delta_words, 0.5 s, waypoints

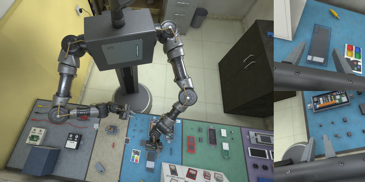R -55 1027 248, 63 77 -9, -14 0 -99, 20. L 78 1063 -41, -10 69 -71, -99 -1 14, 67. Base. Camera 1113, -2 91 40, 100 3 0

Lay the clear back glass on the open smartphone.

R near 1 L left 8 down 27 near 33 B500500500
